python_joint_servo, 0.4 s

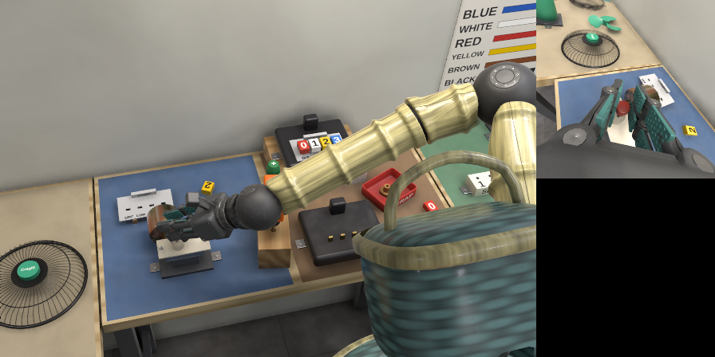R joints 108 24 65 120 33 34 81, 685 193 983, 49 66 -56, 80 -60 0, 20. Torso joints 618. Camera -137 248 1950, 66 -21 -72, -29 -96 1
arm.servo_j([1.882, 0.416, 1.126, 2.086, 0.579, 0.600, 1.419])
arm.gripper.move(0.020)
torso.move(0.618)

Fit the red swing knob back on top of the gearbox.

arm.servo_j([1.856, 0.416, 1.126, 2.082, 0.552, 0.606, 1.422])
arm.gripper.move(0.000)
